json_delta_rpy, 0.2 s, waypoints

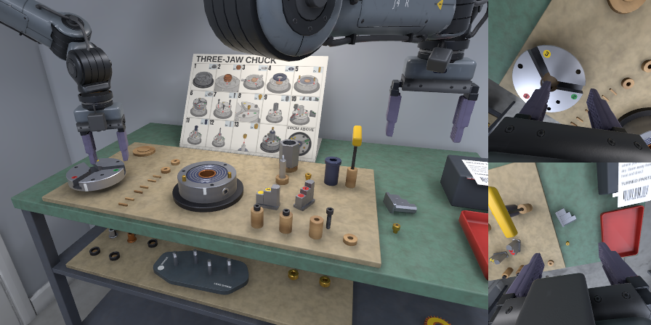R 300 -400 186, 0 0 -100, 0 -100 0, 94. L 237 255 79, 0 0 -100, 52 -85 0, 62. Base. Camera -302 -285 382, 85 31 -43, 34 -94 -2

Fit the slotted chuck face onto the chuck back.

{"right": {"position": {"x": 0.3, "y": 0.6, "z": -0.1}}, "left": {"position": {"x": 0.0, "y": 0.0, "z": -30.0}, "rotation": {"roll": 0.1, "pitch": -0.1, "yaw": 0.2}}, "base": {"forward": 0.7, "left": 0.4, "turn_left": 0.0}}
